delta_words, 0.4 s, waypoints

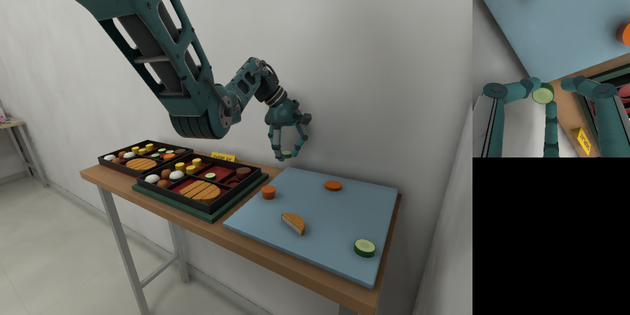R 119 272 666, 5 100 4, -100 5 2, 36, tips 0 -26 152, 21 12 151, -24 14 152. Base. Camera 345, -3 38 92, 100 9 0

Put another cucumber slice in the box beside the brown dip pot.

R left 153 up 3 away 28 tipnear 3 ccw 8 tipright 13 close 15t500502499i500501500m504498498 B500500500
